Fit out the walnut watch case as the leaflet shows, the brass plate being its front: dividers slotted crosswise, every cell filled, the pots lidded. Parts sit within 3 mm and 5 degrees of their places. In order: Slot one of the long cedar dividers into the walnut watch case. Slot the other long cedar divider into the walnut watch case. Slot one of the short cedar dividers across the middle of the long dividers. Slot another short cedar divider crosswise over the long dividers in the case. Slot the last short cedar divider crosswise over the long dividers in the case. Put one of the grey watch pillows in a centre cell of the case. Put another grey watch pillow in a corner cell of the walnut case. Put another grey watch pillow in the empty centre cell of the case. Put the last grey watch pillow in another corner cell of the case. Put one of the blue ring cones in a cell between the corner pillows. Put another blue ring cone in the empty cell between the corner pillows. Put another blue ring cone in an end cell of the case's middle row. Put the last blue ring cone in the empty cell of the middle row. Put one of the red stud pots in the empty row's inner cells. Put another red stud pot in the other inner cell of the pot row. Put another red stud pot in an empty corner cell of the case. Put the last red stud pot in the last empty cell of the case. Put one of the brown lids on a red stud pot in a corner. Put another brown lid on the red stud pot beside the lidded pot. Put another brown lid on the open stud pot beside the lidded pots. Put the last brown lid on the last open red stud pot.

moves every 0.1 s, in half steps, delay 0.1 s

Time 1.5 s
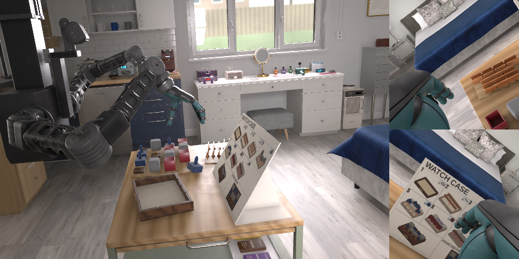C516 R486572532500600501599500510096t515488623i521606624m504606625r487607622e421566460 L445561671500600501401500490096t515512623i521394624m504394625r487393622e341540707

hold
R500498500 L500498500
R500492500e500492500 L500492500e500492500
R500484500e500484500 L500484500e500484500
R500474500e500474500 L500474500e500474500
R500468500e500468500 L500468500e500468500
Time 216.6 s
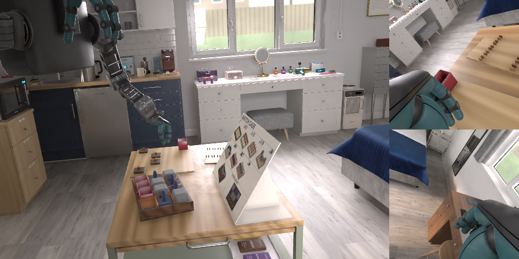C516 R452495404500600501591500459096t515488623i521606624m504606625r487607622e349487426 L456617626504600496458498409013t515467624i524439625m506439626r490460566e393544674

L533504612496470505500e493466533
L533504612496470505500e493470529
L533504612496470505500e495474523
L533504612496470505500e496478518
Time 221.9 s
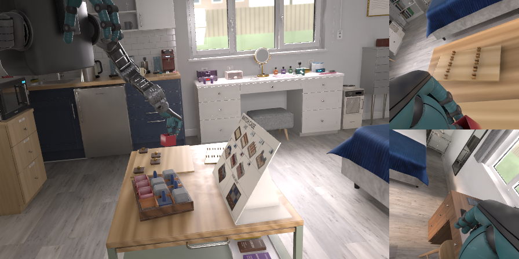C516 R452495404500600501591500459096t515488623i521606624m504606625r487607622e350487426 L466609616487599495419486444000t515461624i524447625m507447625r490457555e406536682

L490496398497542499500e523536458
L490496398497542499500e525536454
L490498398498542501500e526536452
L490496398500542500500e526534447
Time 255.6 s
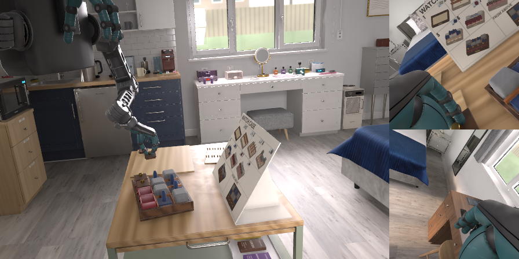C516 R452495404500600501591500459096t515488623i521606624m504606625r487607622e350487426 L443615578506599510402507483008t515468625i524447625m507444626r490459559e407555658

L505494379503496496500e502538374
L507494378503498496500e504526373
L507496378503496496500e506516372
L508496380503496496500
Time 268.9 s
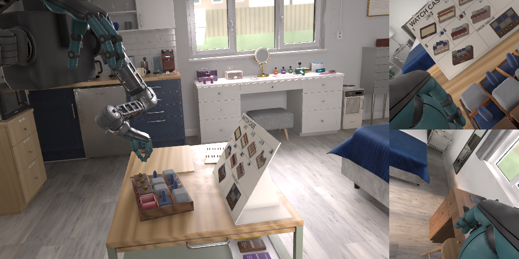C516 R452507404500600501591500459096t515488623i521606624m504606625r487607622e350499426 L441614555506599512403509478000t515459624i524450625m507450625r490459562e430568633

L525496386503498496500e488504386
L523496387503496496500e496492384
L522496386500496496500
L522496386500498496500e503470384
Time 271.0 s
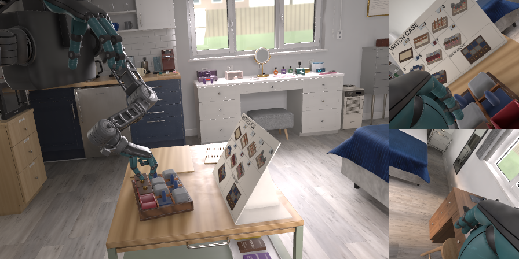C516 R452507404500600501591500459096t515488623i521606624m504606625r487607622e350499426 L447616521509599514404512476018t515470625i524437626m507436625r490460565e438560595

L475504618499502503500e454546630
L477504617499502503500
L479504616499504503500
L479504616497502504500
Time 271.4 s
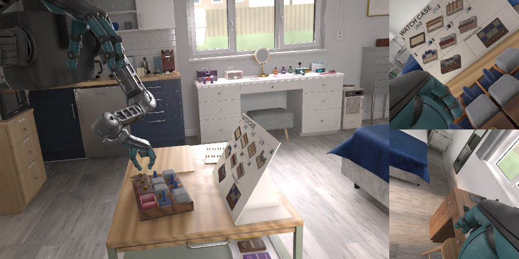C516 R452507404500600501591500459096t515488623i521606624m504606625r487607622e350499426 L442617545507599512403510478022t515472625i524434625m507435626r490460566e432568621

L477504617496502502500e499476616
L476504615496502502500e500466614
L478504614499504503500e498456613
L476504615499504503500e493448613
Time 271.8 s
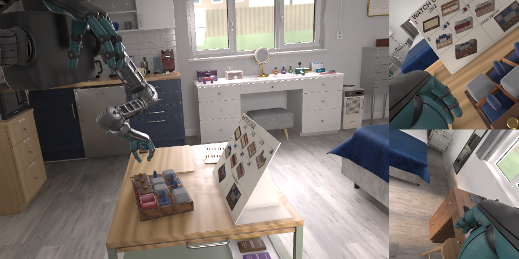C516 R452507404500600501591500459096t515488623i521606624m504606625r487607622e350499426 L438617568506599509402508480022t515472625i524434625m507435626r490460566e432564646

L477504617497502504500e493438609
L477504617497502504500e494428606
L477504617497502504500e492418598
L476504615
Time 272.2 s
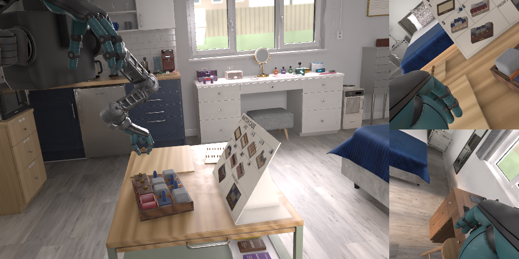C516 R452507404500600501591500459096t515488623i521606624m504606625r487607622e350499426 L434618591505600507402506482022t515472625i524434625m507435626r490460566e431552668

L476504615496502502500
L478504614496504502500
L479504616497504504500
L476504615497502504500
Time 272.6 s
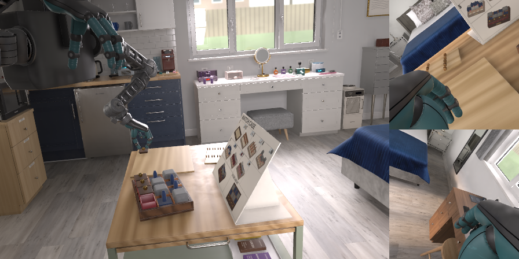C516 R452507404500600501591500459096t515488623i521606624m504606625r487607622e350499426 L429618615504600505401505485022t515472625i524434625m507435626r490460566e429532685

L476502615496502502500
L474502616496502502500
L477504617
L476504615497502504500
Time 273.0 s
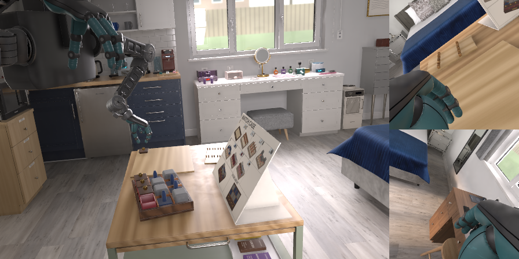C516 R452507404500600501591500459096t515488623i521606624m504606625r487607622e350499426 L425618638502600503401503487022t515472625i524434625m507435626r490460566e428511694

L477508613497504504500
L482522596496504502500
L485540572498504501500
L490550540498502501500
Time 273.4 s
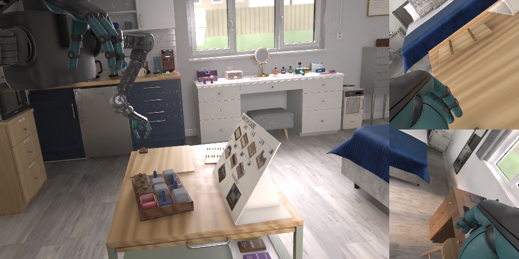C516 R452507404500600501591500459096t515488623i521606624m504606625r487607622e350499426 L421620660501600501401501490022t515472625i524434625m507435626r490460566e428499696

L496546518498502501500
L500528504
L501512502
hold
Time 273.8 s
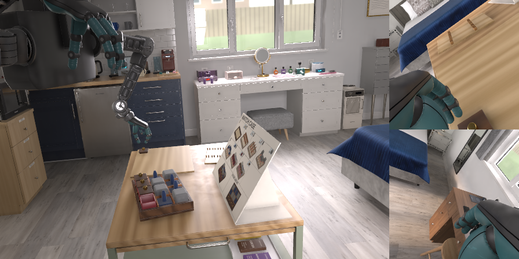C516 R452507404500600501591500459096t515488623i521606624m504606625r487607622e350499426 L420629666500600499400500491022t515472625i524434625m507435626r490460566e427504695

hold
hold
L505508488
L507518480
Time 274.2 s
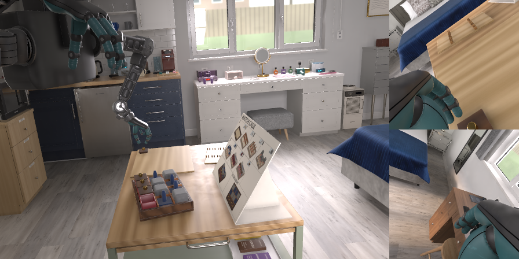C516 R452507404500600501591500459096t515488623i521606624m504606625r487607622e350499426 L420629666500600500400500491022t515472625i524434625m507435626r490460566e427505695

L507528480
L503530489
L501530497501500502500
L499526498
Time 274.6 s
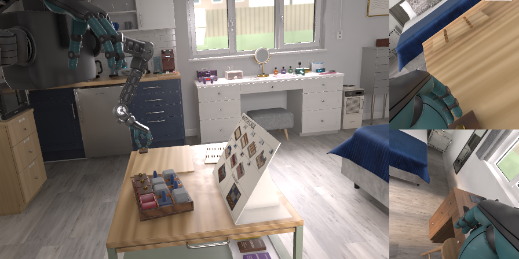C516 R452507404500600501591500459096t515488623i521606624m504606625r487607622e350499426 L421634663500600500400500491022t515472625i524434625m507435626r490460566e426510695

L500516500
L500506500
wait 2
Lt500494500i500504500m500504500
hold
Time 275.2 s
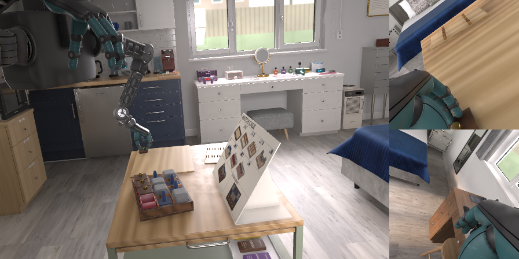C516 R452507404500600501591500459096t515488623i521606624m504606625r487607622e350499426 L421637663500600500400500491022t515472625i524435625m507436625r490460566e426513694

Lt500494500i500504500m500505500
Lt500499499i500505500m500505500
Li500505500m500505500
Li500505500m500505500
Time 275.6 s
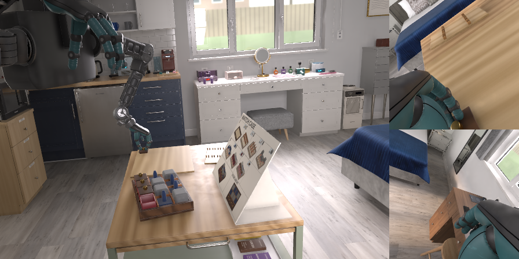C516 R452507404500600501591500459096t515488623i521606624m504606625r487607622e350499426 L421637663500600500400500491013t515469625i524440625m507441625r490460566e426512694

Li500505500m500505500
Lt500499500i500505500m500505500
Li500506500m499500500
Lt500497500i499502500m499501500
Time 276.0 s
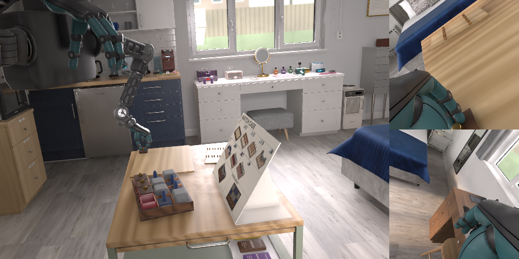C516 R452507404500600501591500459096t515488623i521606624m504606625r487607622e350499426 L421637663500600500400500491011t515471625i524445626m507446626r490460566e426513694

Lt500492498i499501499m499503499r500500498
Lm500504498r500500497
L496490500t500491498i499502499m500505498
L496466502r500500497
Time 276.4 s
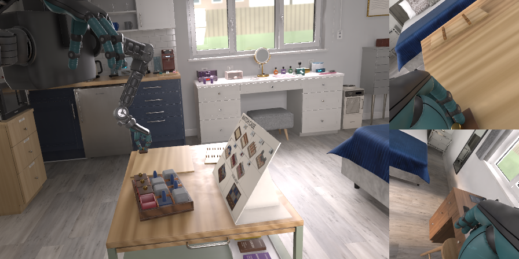C516 R452507404500600501591500459096t515488623i521606624m504606625r487607622e350499426 L421637663500600500400500491009t515470624i524446625m506446625r490459564e426513694

L500436496i500503499r500500497
L506410485502498499500t500493498
L511410458503496496500r500499497
L515428426503496496500
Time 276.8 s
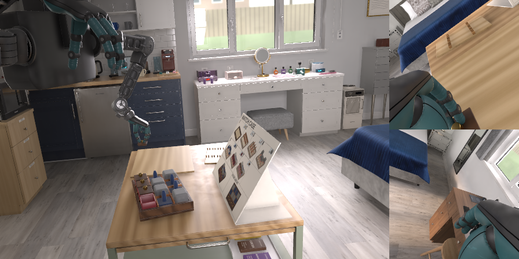C516 R452507404500600501591500459096t515488623i521606624m504606625r487607622e350499426 L421623660500600501400500490008t515469624i524446625m506446626r490459561e427503695

L519458401503496496500
L521480388504496498500
L522494386504496498500
L521498384e505596477
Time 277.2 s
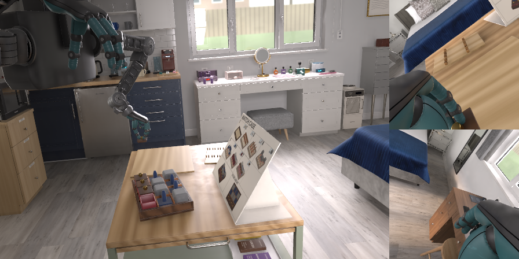C516 R452507404500600501591500459096t515488623i521606624m504606625r487607622e350499426 L425615641502600503401502487008t515469624i524447625m506446626r490458559e428504695

L522498386503498496500e511604467
L522496386503498496500
L522498386504498498500
L522498386504498498500
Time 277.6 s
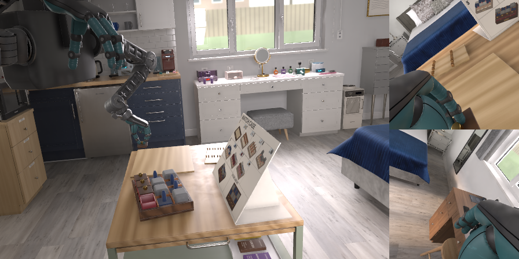C516 R452507404500600501591500459096t515488623i521606624m504606625r487607622e350499426 L429615618503600505401504485008t515469624i524447625m506446626r490458559e429525689

L522498386503496496500
L521496384503496496500
L520498387e511590403
L522498386503498496500e514580397
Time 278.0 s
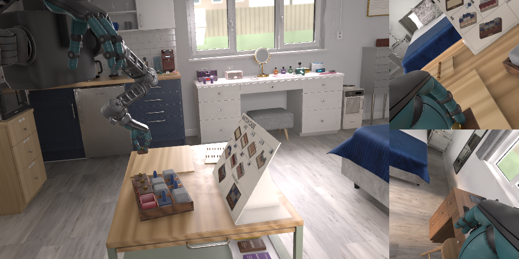C516 R452507404500600501591500459096t515488623i521606624m504606625r487607622e350499426 L433615595504600508402506482008t515469624i524447625m506446626r490458559e430547674

L522498386503498496500e512570391
L521496384503496496500e507560387
L522496386
L522496386503498496500e490546389
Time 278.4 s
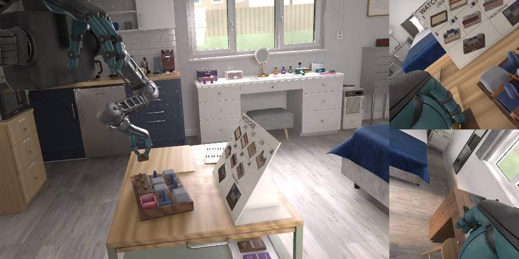C516 R452507404500600501591500459096t515488623i521606624m504606625r487607622e350499426 L437615572506599510402508479008t515469624i524447625m506446626r490458559e432561652

L522496386503498496500e466546391
L519496385503496496500e456540390
L519496385e467526388
L522496386501496497500e483510384
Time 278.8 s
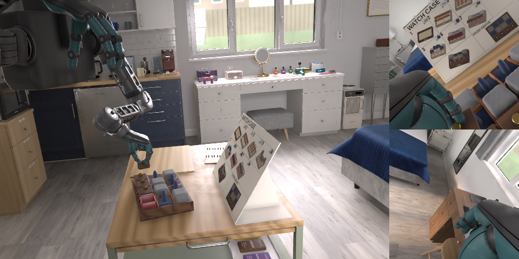C516 R452507404500600501591500459096t515488623i521606624m504606625r487607622e350499426 L441615549507599512403509477008t515469624i524447625m506446626r490458559e427570629

L524496385501496497500e493496383
L522496386503498496500e495484382
L522498386503498496500e507472383
L521498388t499493499i499502500m500506498e522454381
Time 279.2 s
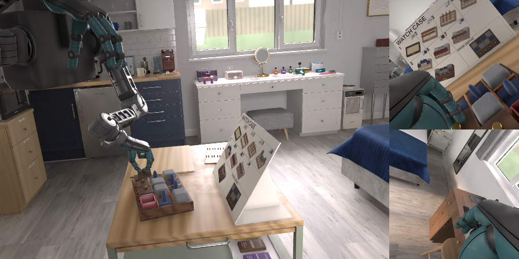C516 R452507404500600501591500459096t515488623i521606624m504606625r487607622e350499426 L445614526508599515404511475008t515469624i524447625m506446626r490458559e424570605

L521504393501496497500e526442384
L519516405503496496500e514436392
L513530432e502448415
L509538463502498499500e498464446
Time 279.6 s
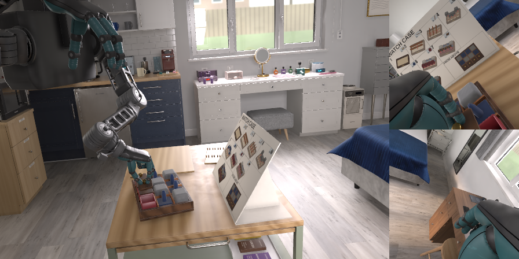C516 R452507404500600501591500459096t515488623i521606624m504606625r487607622e350499426 L449617505509598517405514473008t515470625i524447626m507446626r490458559e428559582

L505536488e497482474
Le500494491
hold
L500500500
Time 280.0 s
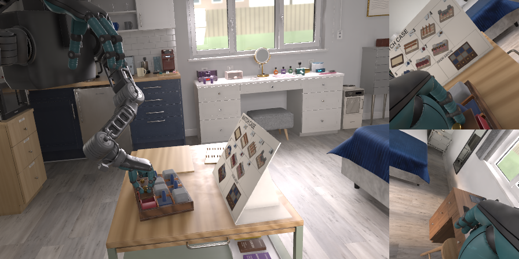C516 R452507404500600501591500459096t515488623i521606624m504606625r487607622e350499426 L450622502509598517405514472008t515470625i524447626m507446626r490458559e427554574

hold
hold
Le513490495
L500502500e525478491
Le532472487
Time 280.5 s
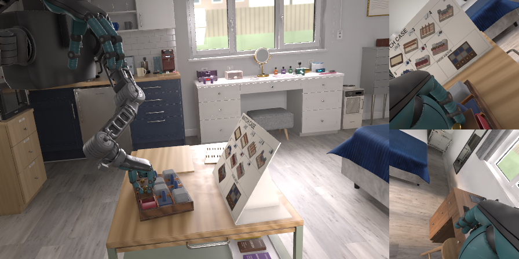C516 R452507404500600501591500459096t515488623i521606624m504606625r487607622e350499426 L449622502509598517405514472008t515470625i524447626m507446626r490458559e428554574

L501502502e529470486
Le528468485
L503500501501496502500e516472484
L504500500502488504500e498486483
